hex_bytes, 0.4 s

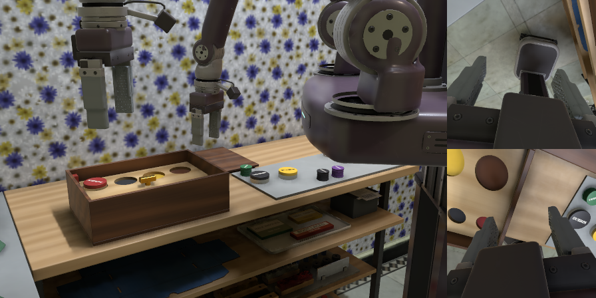R -49 322 1163, -5 100 1, 49 1 87, 72. L -169 145 669, 0 100 0, 14 0 99, 94. Camera 484, 0 29 96, 100 1 0

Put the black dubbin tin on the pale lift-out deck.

4E1C6E95A7E2796A5D3B08018057FF800800800000
